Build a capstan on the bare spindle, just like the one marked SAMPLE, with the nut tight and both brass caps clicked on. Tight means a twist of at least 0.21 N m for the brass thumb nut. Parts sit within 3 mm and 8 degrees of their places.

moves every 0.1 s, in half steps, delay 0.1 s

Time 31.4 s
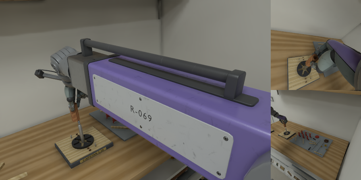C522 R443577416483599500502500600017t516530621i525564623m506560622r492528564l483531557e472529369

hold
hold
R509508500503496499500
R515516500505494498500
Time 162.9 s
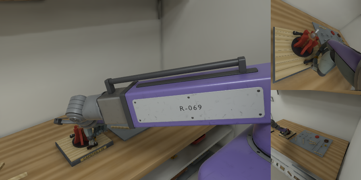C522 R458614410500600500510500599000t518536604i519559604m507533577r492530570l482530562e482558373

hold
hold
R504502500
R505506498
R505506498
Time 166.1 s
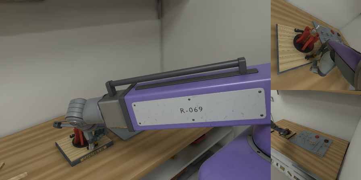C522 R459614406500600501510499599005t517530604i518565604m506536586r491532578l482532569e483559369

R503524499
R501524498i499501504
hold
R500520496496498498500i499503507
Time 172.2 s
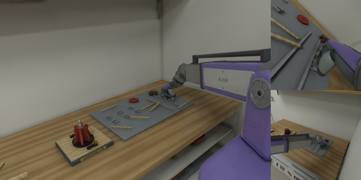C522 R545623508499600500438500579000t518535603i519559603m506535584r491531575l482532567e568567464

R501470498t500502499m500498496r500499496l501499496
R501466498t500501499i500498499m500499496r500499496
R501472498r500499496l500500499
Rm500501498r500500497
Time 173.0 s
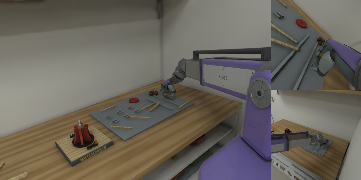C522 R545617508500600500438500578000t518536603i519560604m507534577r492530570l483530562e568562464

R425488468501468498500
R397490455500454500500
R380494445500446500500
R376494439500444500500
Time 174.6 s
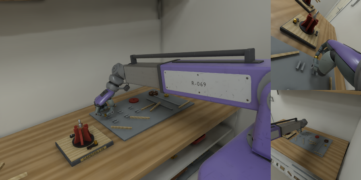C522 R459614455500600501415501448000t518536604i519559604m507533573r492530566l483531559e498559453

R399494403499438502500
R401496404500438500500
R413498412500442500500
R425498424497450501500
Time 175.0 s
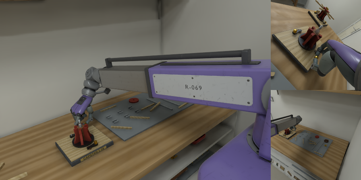C522 R439613437500600502444501417000t518536604i519559604m507533573r492530566l483531559e473559445

R448502445497464501500
R468504465499478502500
R486504483500490500500
Rt499502498i500497498m500500501r499500499
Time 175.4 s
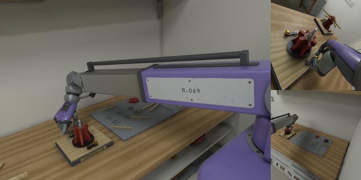C522 R429614426499600501464501407000t518536604i519559604m507533573r492530566l483531559e456560438

R503498499t499501499i500497499m500500503r499500501l501500503
R504496500499500502500m500501504r499500502
Rt500501499r500500502l501501504
Rm500501502r500500501
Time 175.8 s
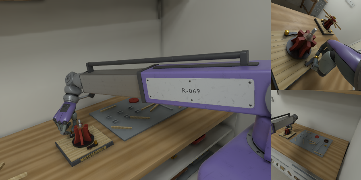C522 R429614426499600501465501406000t517536604i519559604m507533576r492530568l483530561e455560437

R502498501
hold
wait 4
R506496501
hold
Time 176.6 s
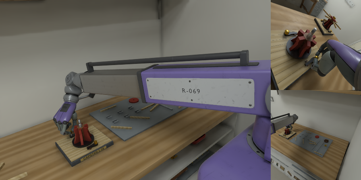C522 R429614426499600501465501406000t517536604i519559604m507534577r492530570l483531562e455560437

hold
hold
R503498499498500499500
R503498497
R503502497
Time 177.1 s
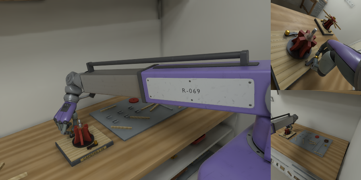C522 R429614426500600500465500406000t517536604i519559604m507534577r492530570l483531562e455560438

R503508499
R503510499
R504510500
R504506500
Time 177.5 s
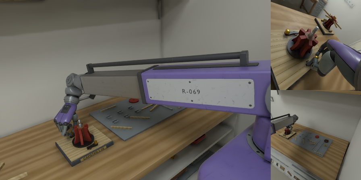C522 R429616426500600500465500406000t517536604i519559604m507534577r492530570l483531562e455562438

hold
hold
hold
R503498499i500498499r499500500l500500501
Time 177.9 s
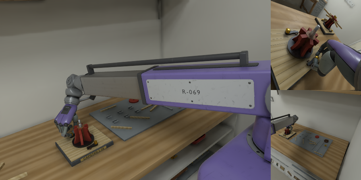C522 R430617426500600500465500406000t517536604i519559604m507534577r492530570l483531562e455563438

Rt501500500i500499500r500500501l499500500
Rt500499500i500501500r501500500l501500500
Rr500500499l501500500
Rt500498500i500501500
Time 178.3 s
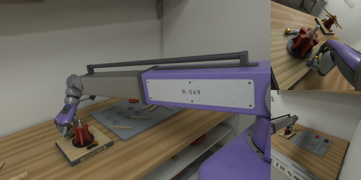C522 R429617426500600500465500406000t517535604i519560605m507534577r492530570l483531562e455563438

Rt500498500i500501500
Rt500495500i499505501r500500501
Rt500496500m500501504r500501503l500500504
Ri499503500m500501506l500500505
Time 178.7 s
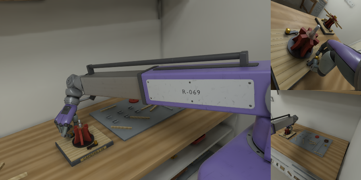C522 R430617426500600500465500406001t517532604i518562605m507534577r492530570l483531562e455563438

R504488502m500501506r499501503
R504474502m499501505r499501503l500501504
R505470509
R506480520m500501503r500500502
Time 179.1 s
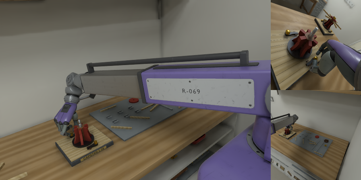C522 R430614426500600500465500406006t517530604i518565605m506535585r491531576l482531568e455561438

R509494524l500501502
R507504514m500501501r500500501l500501502
R503510503
R503514499
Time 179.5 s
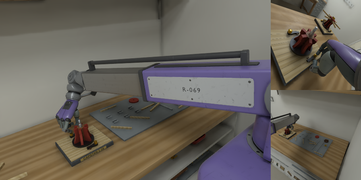C522 R431614430500600500465500406006t517530604i518565605m507536587r491531577l482532570e456560441

R503518499
R502520501
R502520501i499503503
R503518503i499504505
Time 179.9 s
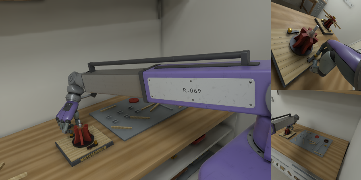C522 R430615429499600499465499406005t517530604i519563601m506536587r491532578l481532570e456562441

hold
Ri498506507
Ri498506508
Ri498507508
R503504503i498508509
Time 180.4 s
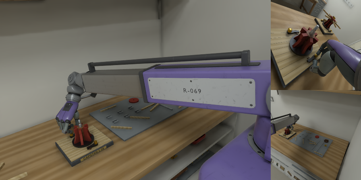C522 R430615429499600499465499406005t517530604i519563601m506536587r491532578l481532570e456562441

R503492503
R503480503i498508507
R502472501
R501476498i499503501
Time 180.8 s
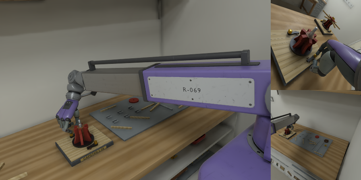C522 R431613430500600499465499406007t517530604i517567608m506536587r491532578l481532570e456559441

Ri501497497
R503496499i501495495
hold
hold
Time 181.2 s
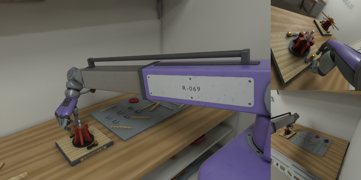C522 R430610430500600500465500406007t517530604i517568607m506536587r491532578l481532570e456557441

Rt500500501i500501501m500500501
Rt501495506i499509509m499505508
Rt501481515i501522515m498525528
Rt498467516i504531511m498544533
Rt499470510i503526504m499555524
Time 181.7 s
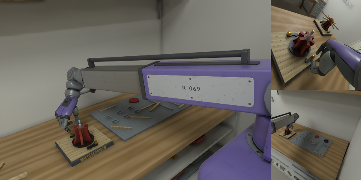C522 R430610430500600500465500406022t518523612i517577615m505543599r491532578l481532570e456557441

Rt498479503i505513500m502544509
Rt499490500i504506499m502526501
hold
Rt499498500
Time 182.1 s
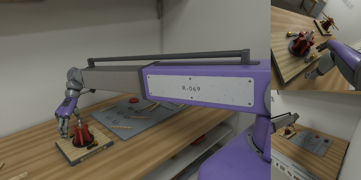C522 R430610430500600500465500406093t516492622i523602620m506601623r491532578l481532570e456557441

R505494504500506500500t499504500i500497501m500495500
R508486517500516500500t500508500i500494502m500491500
R513480534500534500500t500511500i500491503m500489500
R519480555500554500500t500504500i500495502m500495500
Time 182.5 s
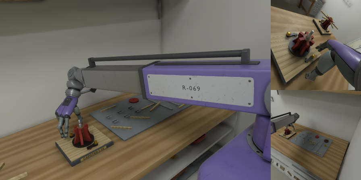C522 R431609431500600500460500408091t515494622i524601620m506599623r491532578l481532570e457556442

R527486572500568500500t500504500i500496501m500496500
R531494580502574501500i500499500m500499500
R533498586502576501500t500507500i500497500m500496500r500499497l501500498
R538500590502578501500t500501500i500498501m500499500r500499500l501500501
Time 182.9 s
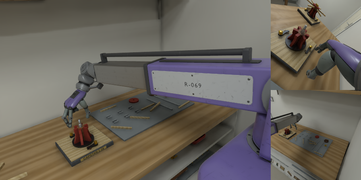C522 R435607444501600500426500432078t515501622i524594622m506593623r491532578l481532570e470554448

R541500592502576501500t500501500i500498501
R547502594502576501500r500500501
R551502596502576501500
R559502597502578501500
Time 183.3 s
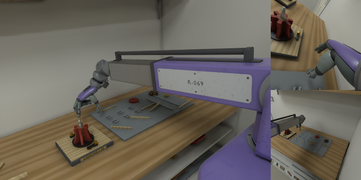C522 R442608462501600499402500478073t515503622i524592622m506592623r491531578l482532570e484554453

R563500597502578501500
R568502595503578499500
R573502595503578499500
R576502592504578500500
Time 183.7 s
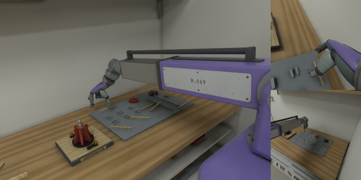C522 R454608481500600499405501531073t515504622i524591622m506592623r491531579l482532570e496555457

R582502590503578499500
R585502588503578499500
R590502583503576499500
R594502578503578499500
